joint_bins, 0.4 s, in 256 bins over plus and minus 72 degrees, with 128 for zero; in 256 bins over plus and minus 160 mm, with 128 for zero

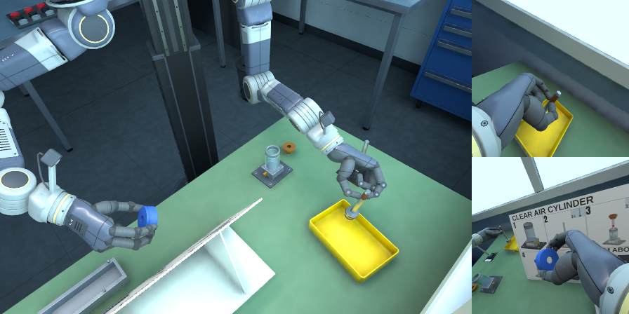R joints 74 75 -101 84 139 -45 -12, 506 -216 200, -15 80 -58, 98 18 0, 46, tips 15 15 124, 24 76 125, 6 77 125, -10 43 56, -22 42 51. L joints 2 11 -3 94 -26 -45 98, 614 246 139, 78 -31 -54, -37 -93 0, 2, tips 19 -34 107, 19 -56 109, 6 -45 63, -10 -43 56, -22 -42 51. Torso joints 621. Base. Camera 915 -130 751, -65 19 -73, 36 93 -7

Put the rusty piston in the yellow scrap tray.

128 128 128 128 128 128 128 84 128 128 128 128 128 128 128 128 128 128 128 128 128 128 128 127 127 128 117 121 136 135 0 128 128 128 128 128 128 128 128 128 128 128 128 128 128 128 128 128 128 128
